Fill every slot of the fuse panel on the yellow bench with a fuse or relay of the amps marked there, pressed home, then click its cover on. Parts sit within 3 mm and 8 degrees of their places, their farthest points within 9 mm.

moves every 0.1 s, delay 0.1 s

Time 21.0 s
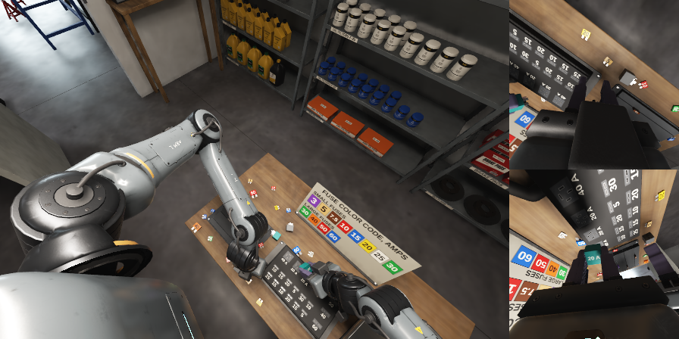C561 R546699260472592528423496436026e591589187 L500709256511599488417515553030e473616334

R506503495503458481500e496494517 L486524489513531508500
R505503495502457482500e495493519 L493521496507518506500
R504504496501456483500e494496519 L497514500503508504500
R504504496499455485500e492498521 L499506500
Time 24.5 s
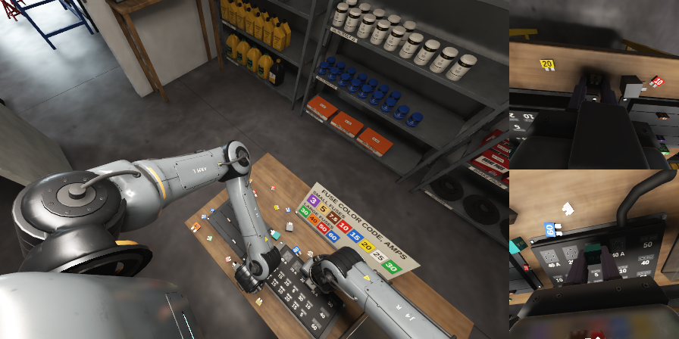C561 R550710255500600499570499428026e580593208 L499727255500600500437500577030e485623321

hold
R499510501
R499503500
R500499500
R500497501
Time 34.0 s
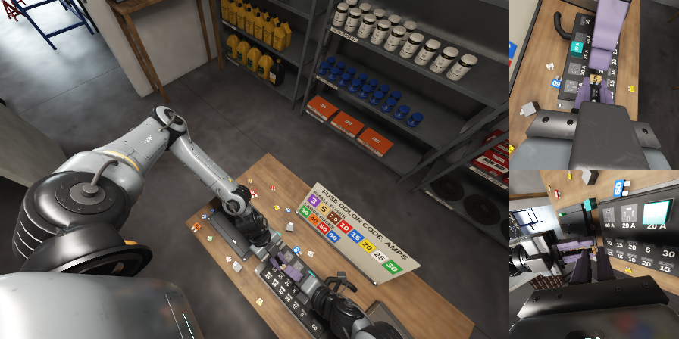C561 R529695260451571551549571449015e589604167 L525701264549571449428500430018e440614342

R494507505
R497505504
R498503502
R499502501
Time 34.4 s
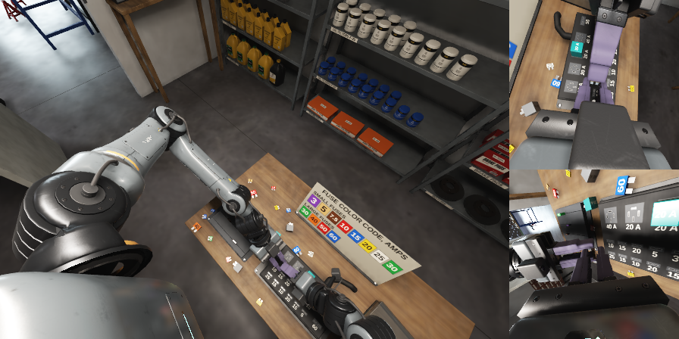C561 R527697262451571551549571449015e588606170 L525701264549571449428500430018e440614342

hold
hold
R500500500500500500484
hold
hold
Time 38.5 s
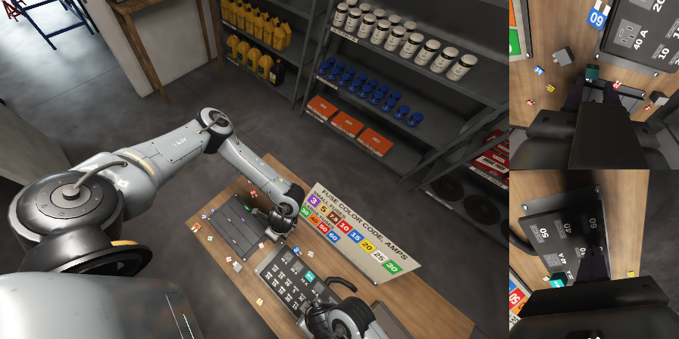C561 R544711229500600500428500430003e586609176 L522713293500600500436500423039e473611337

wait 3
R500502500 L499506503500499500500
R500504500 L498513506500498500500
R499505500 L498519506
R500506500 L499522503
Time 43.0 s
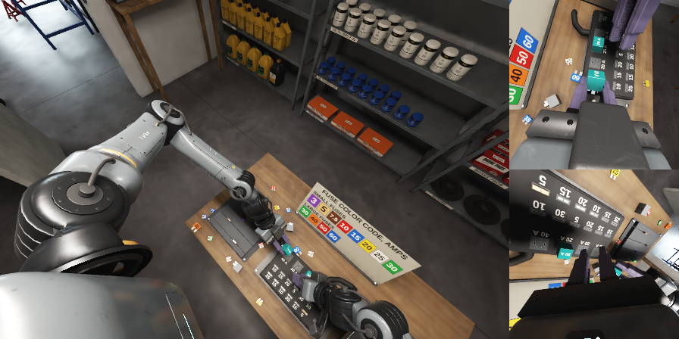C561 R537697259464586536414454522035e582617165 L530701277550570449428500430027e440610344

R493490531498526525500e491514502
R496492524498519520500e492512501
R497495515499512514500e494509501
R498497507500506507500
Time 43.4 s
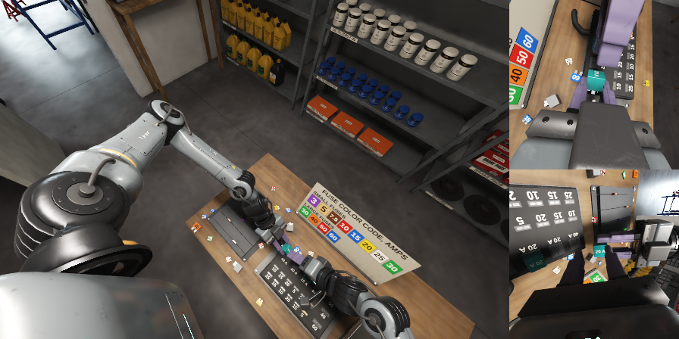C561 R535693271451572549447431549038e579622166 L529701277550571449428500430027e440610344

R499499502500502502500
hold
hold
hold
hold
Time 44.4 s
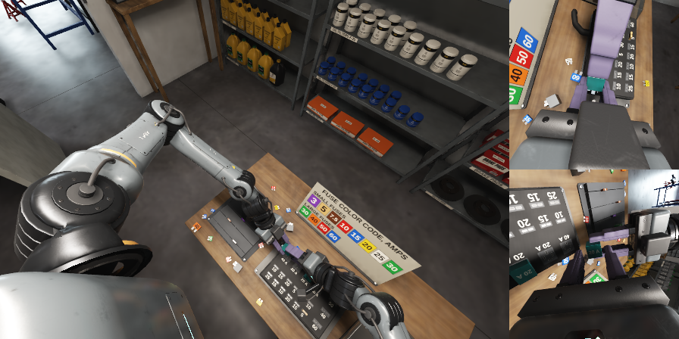C561 R532695275450571551451429551038e577624168 L529701277550571449428500430027e440610344

R495507504
R497504503
R499502502
hold
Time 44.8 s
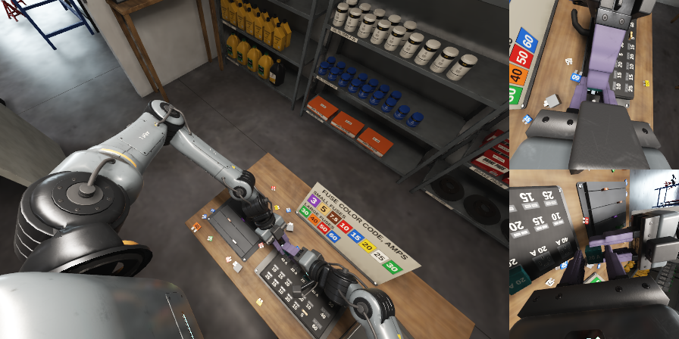C561 R530697276450571551451429551038e576626170 L529701277550571449428500430027e440610344

hold
R500500500500500500461
hold
hold
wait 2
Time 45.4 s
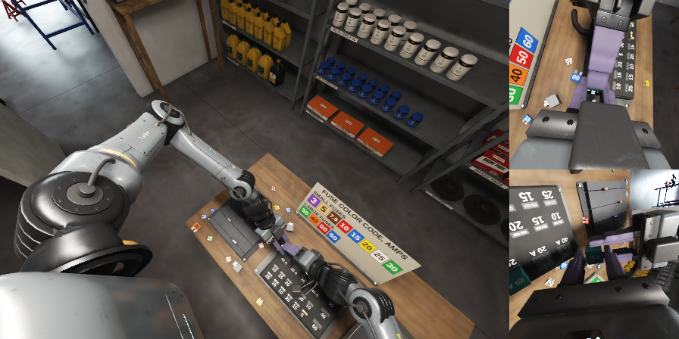C561 R530697276450571551451429551027e576626170 L529701277550571449428500430027e440610344

L500500500
hold
hold
L500500500500500500523
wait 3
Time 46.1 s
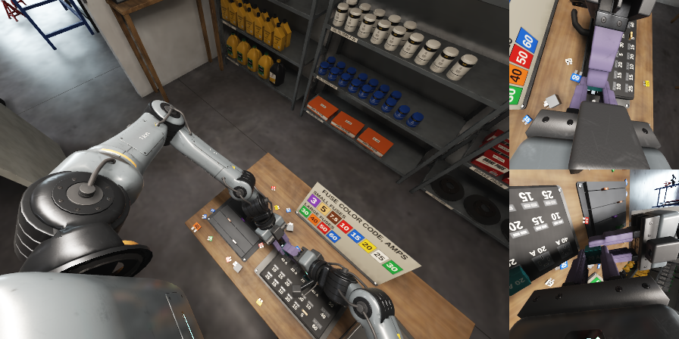C561 R530697276450571551451429551026e576626170 L530701277550571449428500430032e440611344

hold
hold
R504499496501499499500 L495498505
R512499488501497497500 L486493514
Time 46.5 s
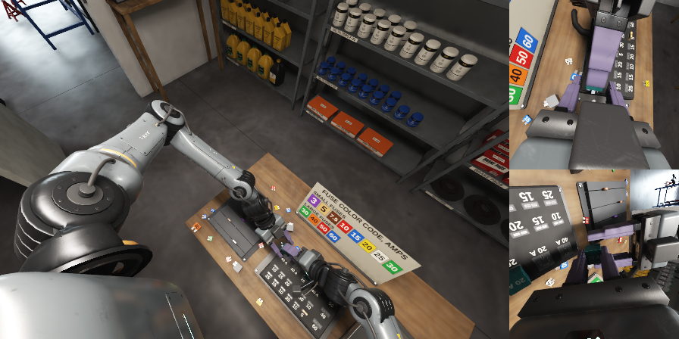C561 R531697275451571551450429550026e576626169 L529701278550571449428500430050e439610344

R514501485504490491500 L475493514503500504500
R510502490509477480500 L466498507508499509500
R505502494512468473500e513480514 L462505496511498513500e494491503
R504502496512465472500 L463510486513498515500e506499501
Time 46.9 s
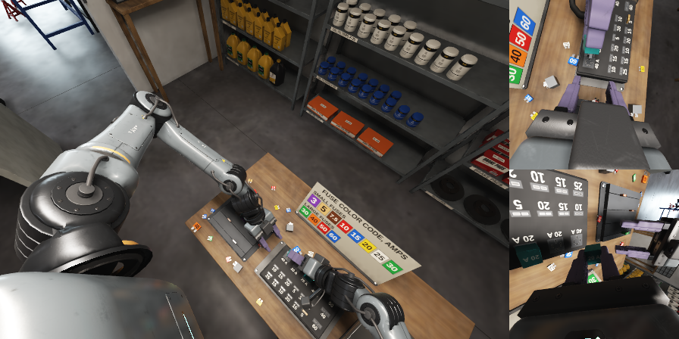C561 R536698271456577545421442522026e581619170 L515700281541581458430499429050e432604346

R505502495510463473500 L465512480514498516489
R504502495509462474500 L465512478514497516500
R504502496508461475500 L465511479514497516500
R504502496507460476500 L464511479514498516500
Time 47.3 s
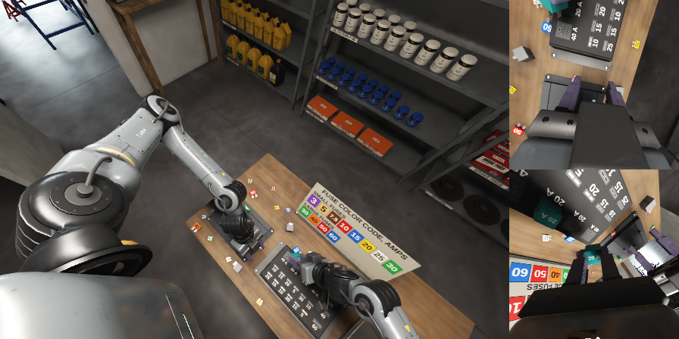C561 R537699269466587535409479464026e585611179 L499705272521595478433498426039e441610344

R505502495506459478500e505477526 L466511480514498515500
R505502495505458479500 L468511481514498514500
R505502495503458480500 L476512486511498511500
R504503495501457482500 L487514492507499506500
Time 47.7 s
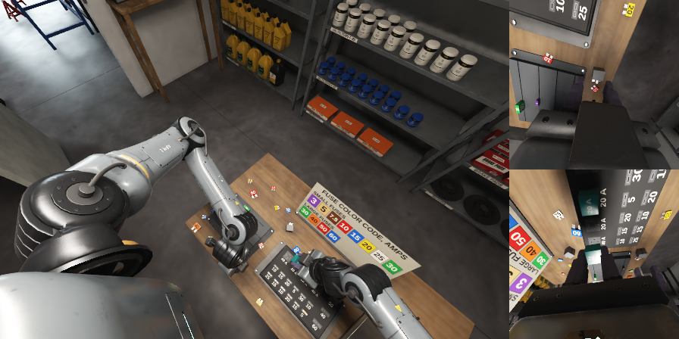C561 R540700266478595523448508415026e586602191 L486710264503600497436500423039e458622335

R503503498501456484500e495478532 L494512497503499503500
R503503497500456485500
R503503497498456486500 L499501500500500501500
R503504497496455487500
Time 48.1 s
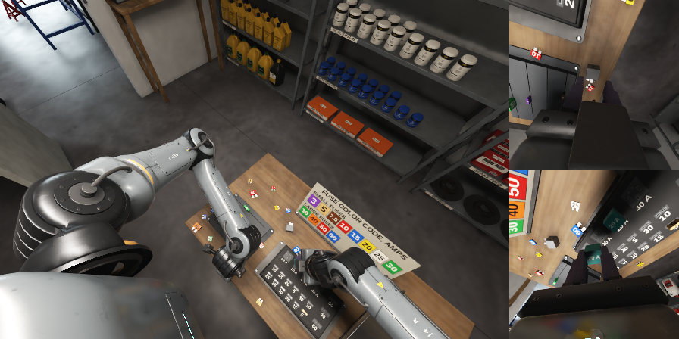C561 R541702265489599511516513402026e583593205 L484713263500600500436500423039e460625332

R503504498495456489500
R502504498495460491500e484484529
R501508498496471494500e486494521
R500515499498487497500e492512506
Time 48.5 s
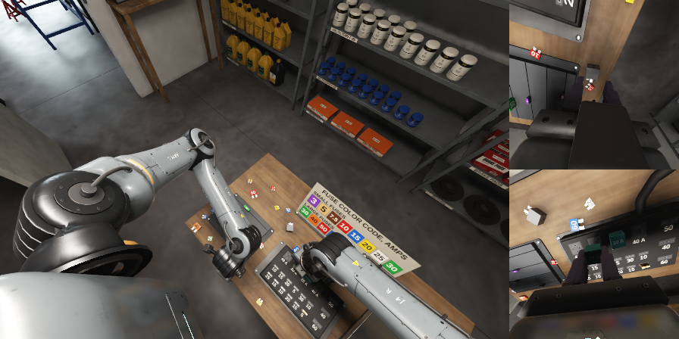C561 R542704264499600500568501427026e576588217 L484713263500600500436500423039e460625332

R500515499e497517498
R500508500e500510496
hold
hold
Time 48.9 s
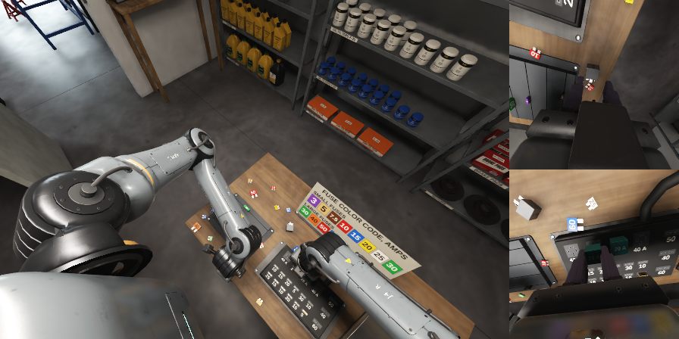C561 R542708264500600500570500428026e575593216 L484713263500600500436500423039e460625332

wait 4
R501502499 L499506503500499500500e499498502
R501503499 L498513506500498500500
R500504500 L498519506500498500500
R500505500 L499521503
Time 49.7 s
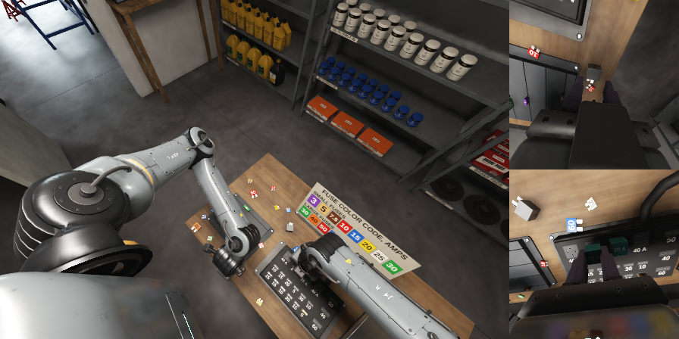C561 R542709264500600500570500428026e575593216 L484717265500600500438500422039e458625333

R500507499 L500518501500499500500
R501510498 L500512500
R502513497 L499508500
R502515497e498514496 L499506500
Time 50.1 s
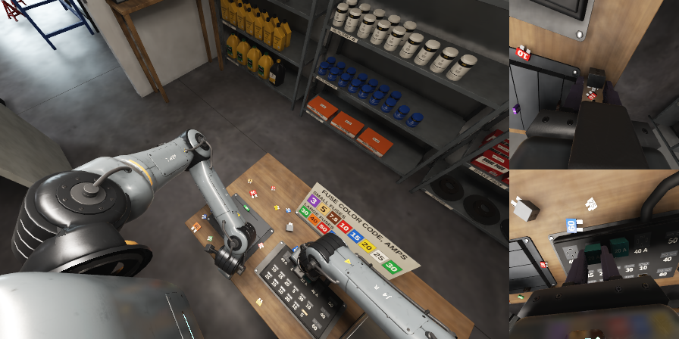C561 R542710264500600500570500428026e575594216 L484724266500600500439500421039e456626332

R502516497e498517495
R501516497e498517495
R499517498
R498517499
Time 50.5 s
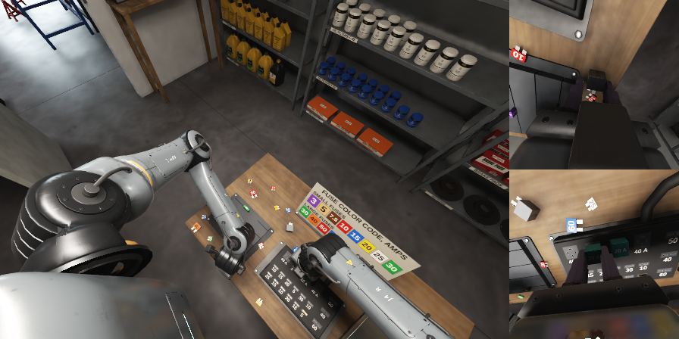C561 R542710264500600500570500429026e575596214 L484725266500600500439500421039e456626332

R498517500
R498517501
hold
hold
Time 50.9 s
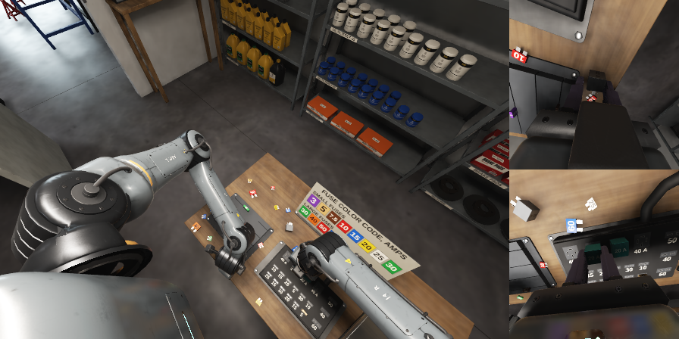C561 R542710264501600499570499429026e575596215 L484725265500600500439500421039e456626332

hold
hold
L497499501
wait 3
R499510500
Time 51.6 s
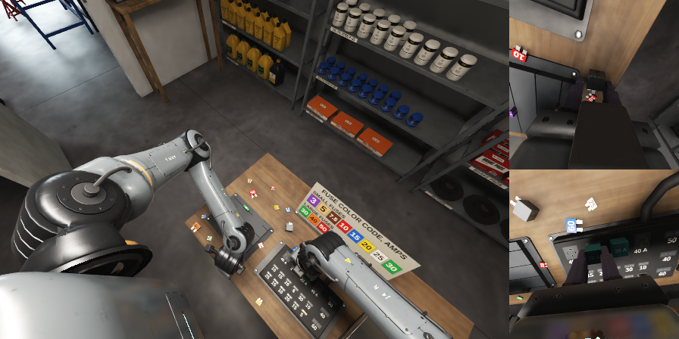C561 R542710264501600499570499429026e575596215 L483725266500600500439500421039e456626332

R500503500
R500499500
R500497500
R499497500 L500500500
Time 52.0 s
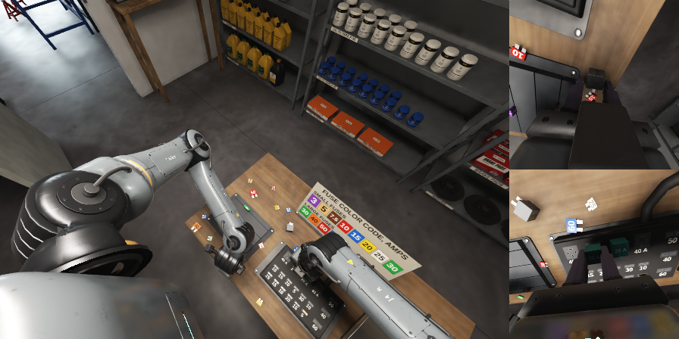C561 R542709264500600500570500428026e576596214 L483724266500600500439500421039e456626332

hold
hold
R500500500
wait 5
R500501500
R500502500
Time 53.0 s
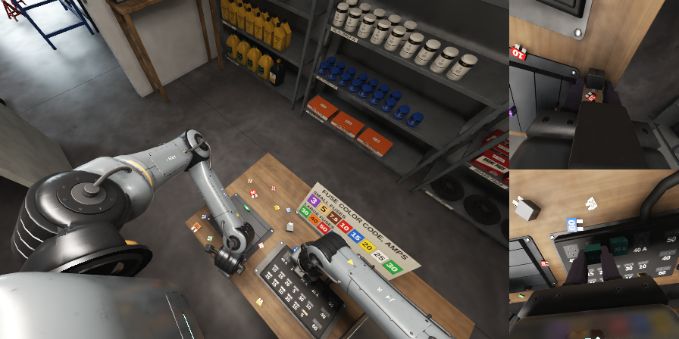C561 R542709264500600500570500428026e576596214 L483725266500600500439500421039e456626332

R500504500
R500506500
R500507499
R501510498
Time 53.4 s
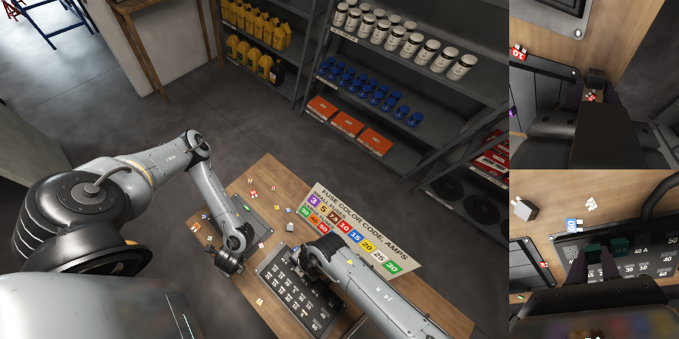C561 R542710264500600500570500428026e575596214 L483725266500600500439500421039e456626332

R502513497
R502516497
L499500500
R501517497
R499517498
R498517499
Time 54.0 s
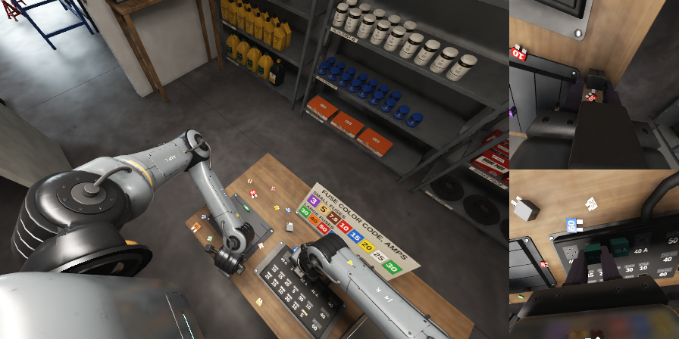C561 R542710264500600500570500428026e575597214 L483725266500600500439500421039e456626332

R498518500
R498518501
hold
hold
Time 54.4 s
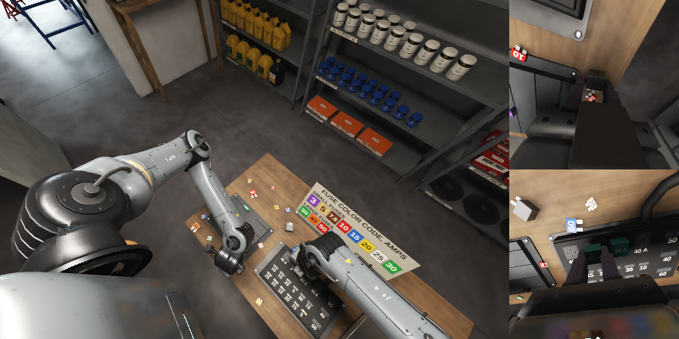C561 R542710264501600499570499429026e575597215 L483725266500600500439500421039e456626332

R499510500
R500504500
R500500500
R500498500
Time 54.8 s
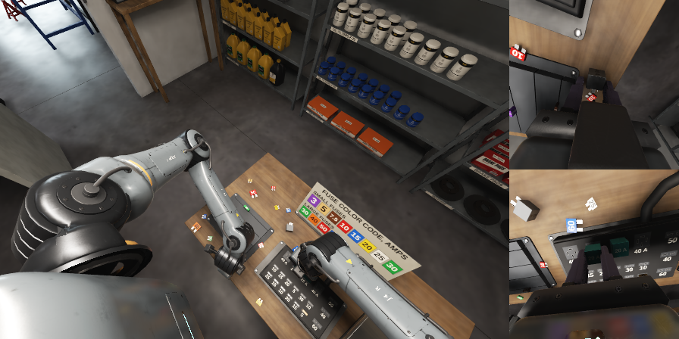C561 R542710264500600500570500428026e575596214 L483725266500600500439500421039e456626332

R500497500
hold
hold
hold
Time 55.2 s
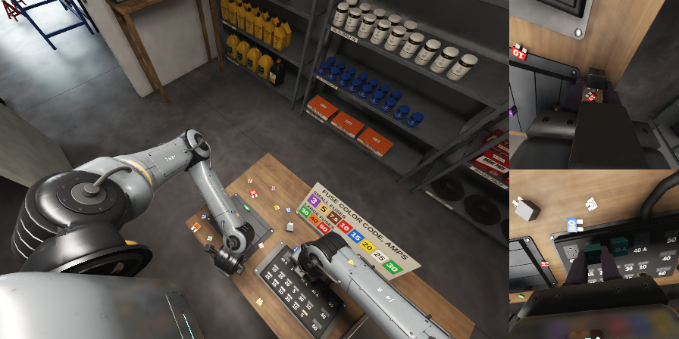C561 R542709264500600500570500428026e576596214 L483725266500600500439500421039e456626332

R499501500
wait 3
R500501500
R500502500
hold
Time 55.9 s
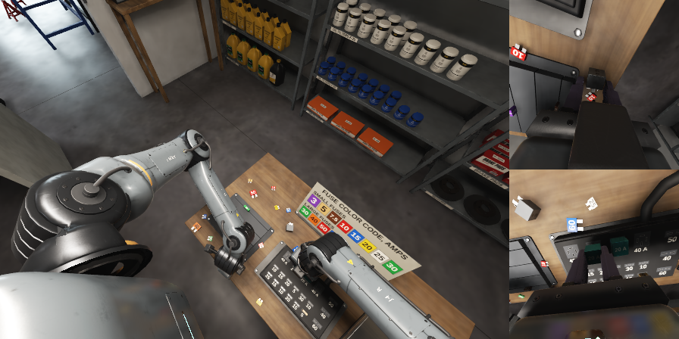C561 R542709264500600500570500428026e575596214 L483725266500600500439500421039e456626332

hold
hold
R500501500
R500502500
R500503500
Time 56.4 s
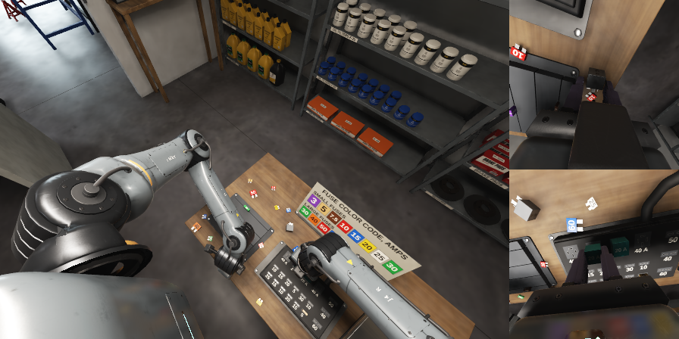C561 R542710264500600500570500428026e575597214 L483725266500600500439500421039e456626332

R500503500
R500503500
R500503500500500500500
R500503500
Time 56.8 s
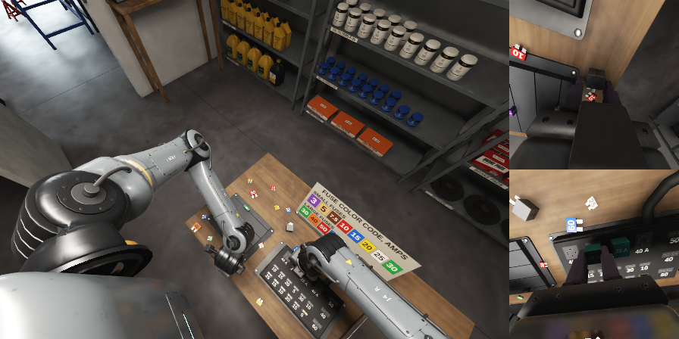C561 R542711264500600500570500428026e575597214 L483725266500600500439500421039e456626332

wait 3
R500503500
R500503501
R501503500
R501502499
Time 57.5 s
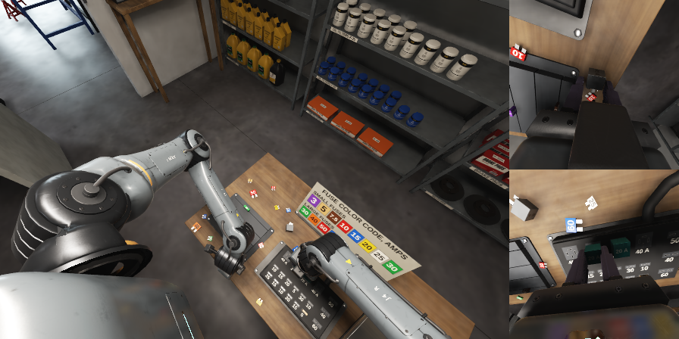C561 R542711264500600500570500428026e575597214 L483725266500600500439500421039e456626332

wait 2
R501503499
hold
R501504499
R501505499
hold
R500506499500500500500
R500507499
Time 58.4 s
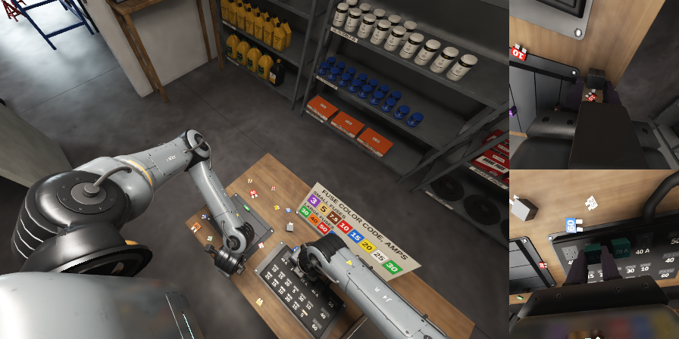C561 R542711264500600500570500428026e575598214 L483725266500600500439500421039e456626332

R500507499
R500507499499500500500
R500508498
R500509498
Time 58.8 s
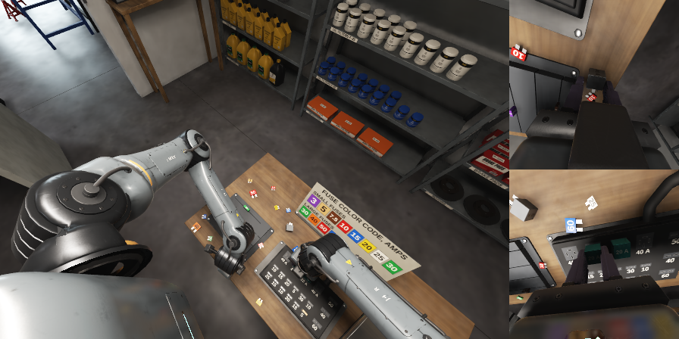C561 R542711264499600499570500428026e575598214 L483725266500600500439500421039e456626332

R500509498500500500500
R499508497499500500500
hold
R499508497
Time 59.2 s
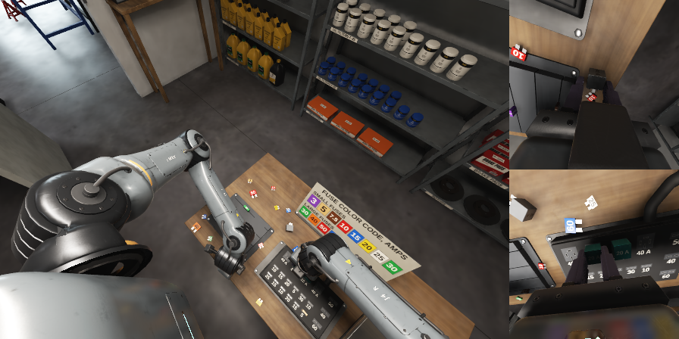C561 R542712264499600499570500428026e574599214 L483725266500600500439500421039e456626332

R499509497
R499509497
hold
R499500500500500500500
hold
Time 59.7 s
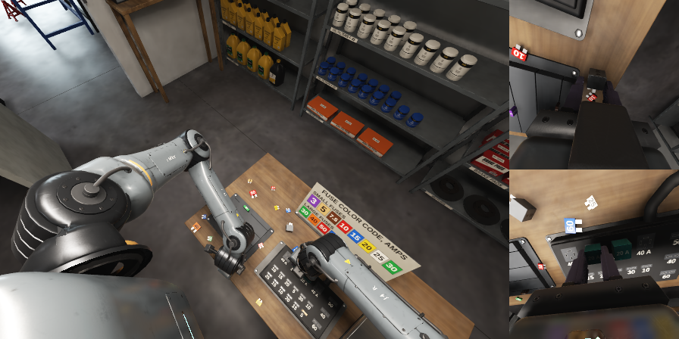C561 R542712264499600499570500428026e574599214 L483725266500600500439500421039e456626332

hold
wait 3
L500500500500500500478
hold
hold
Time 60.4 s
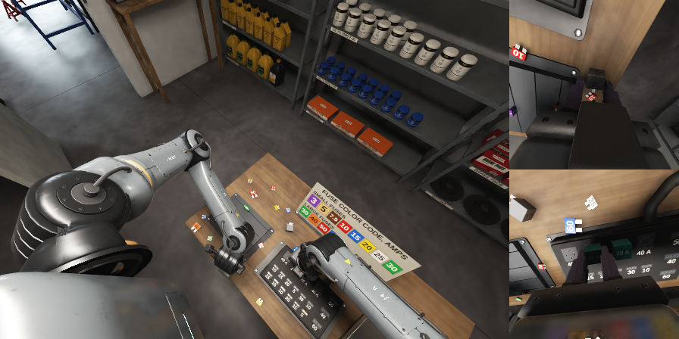C561 R542712264499600499570500428026e574599214 L483725266500600500439500421039e456626332

hold
hold
hold
hold
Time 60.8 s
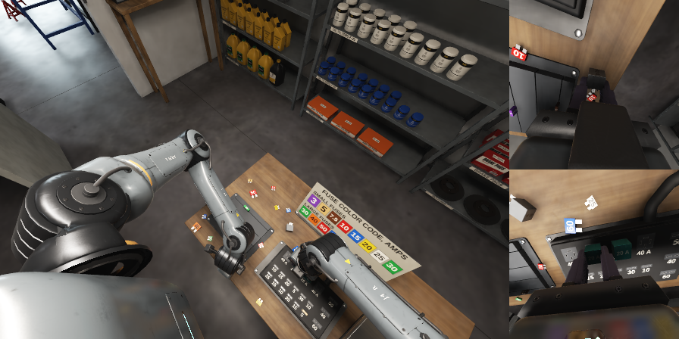C561 R542712264499600499570500428026e574599214 L483725266500600500439500421027e456626332

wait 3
L500501499
hold
hold
L500501500
hold
R499500500500500500510 L500499500
L500488500
L502476501499500499500
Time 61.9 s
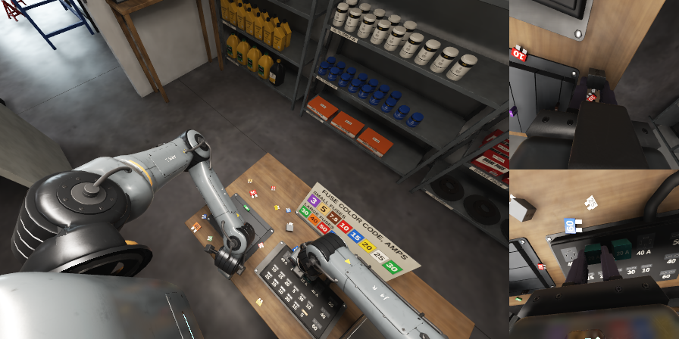C561 R542712264499600499570500428026e574599214 L483724265500600500439500421027e456626332

L509473502495501495500
L517475503490503490500
R500500500 L525481504487503487500
L530486505486503485500
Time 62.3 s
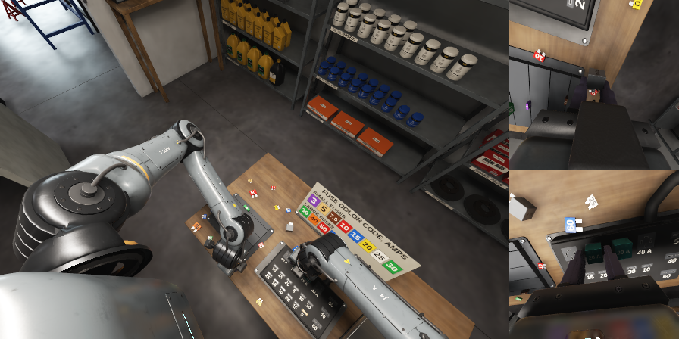C561 R542712264499600499570500428036e574599214 L489713266510599489436498423027e447617340

L532488506485503484500
R500498500 L532488507486503484500
R500488500500501501500 L532488507487503484500
R499478500501506501500 L531489507487503484500e488489504
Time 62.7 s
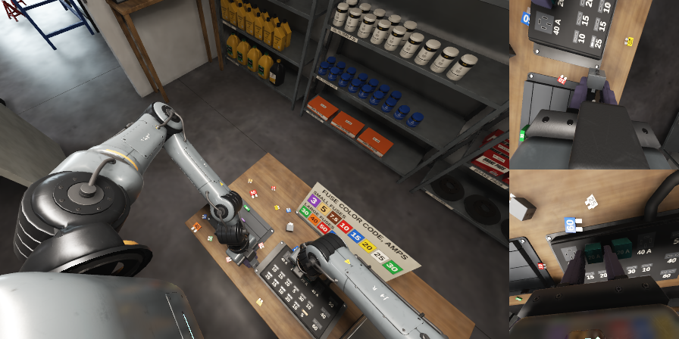C561 R541711264499600499570500428036e575597214 L502707269530590468432497426027e436610344

R497480501503521504500 L529489507487503485500
R494488501504536507500 L526489507489502486500
R492492500504543510500 L519492504492501489500
R491493502504544511503 L512495503495501493500
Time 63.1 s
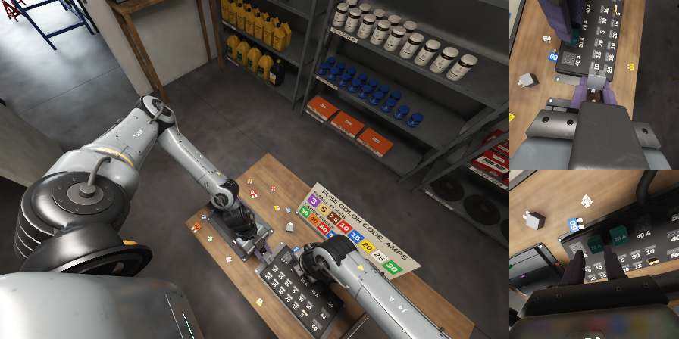C561 R540704264492600506537508407036e581600204 L514703272547575452429499429027e433608344

R491494502503543512500e508515471 L506498502497501497500
R490494502501543514500
R490494502500542515500
R489494501499542516500
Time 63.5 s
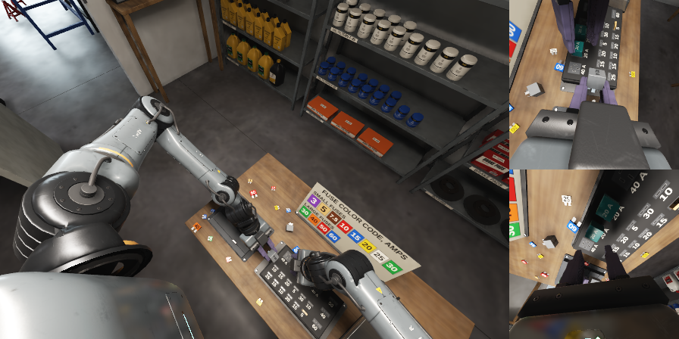C561 R535701265481596518469511406039e583607191 L517702272549571449428500430027e433608344

R489494502498541518500
R489495502496541519500e498517474
R489495502495540520500
R489494502494539521500
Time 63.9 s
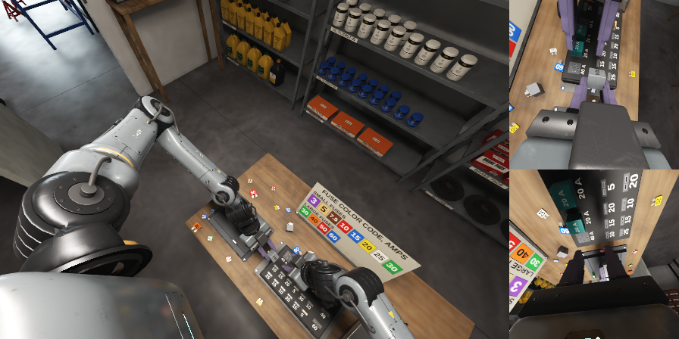C561 R531698266470591530418492443039e582616179 L517702272549571449428499430027e433608344

R489494501493538523500
R490494501492537524500
R490494501491537525500e491516478
R489494502490535525500
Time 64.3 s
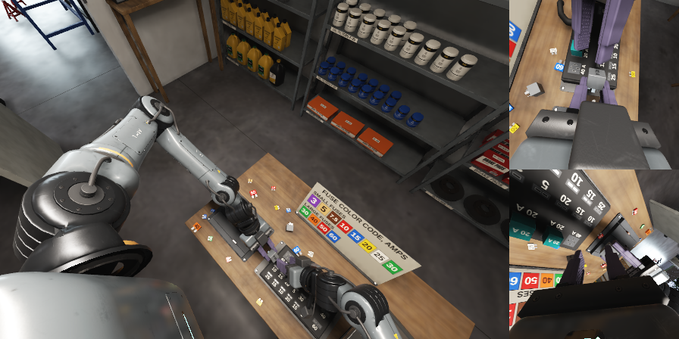C561 R526696266460582540410456499039e578624168 L517702272549571449428499430027e433608344

R490494501489532525500
R491495501490528524500
R494496501492521518500
R495497501495513512500
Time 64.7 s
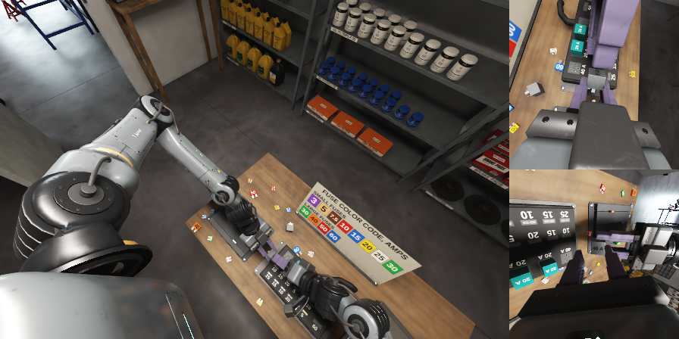C561 R522693267452573549441432544039e573629161 L517701272549571449428499430027e433608344

R498499501498506506500 L501500500
hold
hold
R500500500500500500500
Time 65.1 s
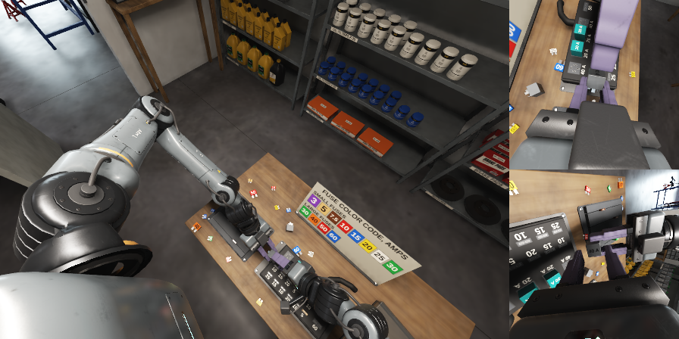C561 R521692267450571550451429550039e572630160 L517701272549571449428499430027e433608344

hold
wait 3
R498505503
R495510507
R493511508
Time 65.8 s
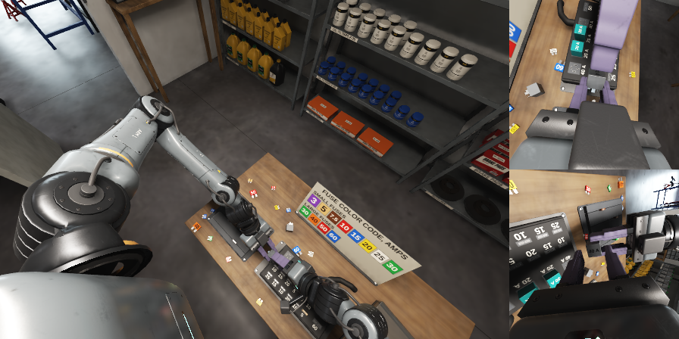C561 R521694268450571550451429551039e571631162 L517701272549571449428499430027e433608344

R493509507
R495507504
R497504503
hold
